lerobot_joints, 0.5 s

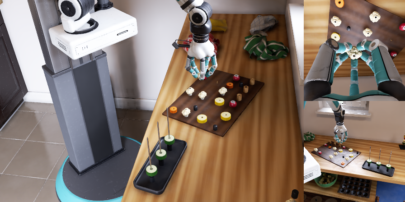R joints -29 32 106 1 42 -43, 515 259 997, -1 0 -100, 31 95 0, 29, tips 0 -23 146, 21 -7 146, 13 18 147, -14 18 147, -22 -8 146. Torso joints 780. Base. Camera 1431 -606 1797, -67 45 -59, 61 79 -8
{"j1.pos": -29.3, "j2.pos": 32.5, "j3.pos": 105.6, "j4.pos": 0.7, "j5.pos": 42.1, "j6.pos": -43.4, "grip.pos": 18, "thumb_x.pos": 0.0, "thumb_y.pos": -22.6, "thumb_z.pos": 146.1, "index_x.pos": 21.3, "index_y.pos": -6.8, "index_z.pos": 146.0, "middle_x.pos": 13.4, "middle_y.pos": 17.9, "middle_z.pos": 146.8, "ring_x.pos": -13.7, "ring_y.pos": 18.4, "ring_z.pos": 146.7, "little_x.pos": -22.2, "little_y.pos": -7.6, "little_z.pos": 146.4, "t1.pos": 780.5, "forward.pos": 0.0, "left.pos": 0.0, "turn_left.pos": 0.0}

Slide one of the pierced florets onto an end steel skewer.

{"j1.pos": -15.6, "j2.pos": 29.6, "j3.pos": 104.5, "j4.pos": 0.0, "j5.pos": 46.0, "j6.pos": -53.5, "grip.pos": 9, "thumb_x.pos": 0.0, "thumb_y.pos": -14.9, "thumb_z.pos": 142.4, "index_x.pos": 10.5, "index_y.pos": -3.2, "index_z.pos": 140.4, "middle_x.pos": 4.7, "middle_y.pos": 7.1, "middle_z.pos": 140.1, "ring_x.pos": -5.6, "ring_y.pos": 7.5, "ring_z.pos": 139.8, "little_x.pos": -10.5, "little_y.pos": -2.7, "little_z.pos": 140.5, "t1.pos": 780.5, "forward.pos": -0.1, "left.pos": -0.2, "turn_left.pos": 0.0}
